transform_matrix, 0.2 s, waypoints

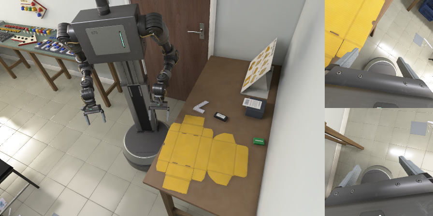R 292 -224 878, 49 10 -87, 5 -99 -9, 110. L 291 223 878, 49 -10 -87, -5 -99 9, 110. Base. Camera 1182 416 1944, -68 -12 -73, -4 99 -13
right matrix: 0.871 0.051 0.489 0.292 0.001 -0.995 0.101 -0.224 0.492 -0.087 -0.866 0.878; gripper: 0.110
left matrix: 0.871 -0.048 0.489 0.291 0.004 -0.995 -0.105 0.223 0.492 0.093 -0.866 0.878; gripper: 0.110
base: 0.000 0.000 0.000

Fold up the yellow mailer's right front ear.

right matrix: 0.873 0.050 0.485 0.296 0.001 -0.995 0.101 -0.224 0.488 -0.088 -0.869 0.876
left matrix: 0.873 -0.048 0.485 0.295 0.004 -0.994 -0.105 0.223 0.488 0.093 -0.868 0.876
base: 0.036 0.000 0.001
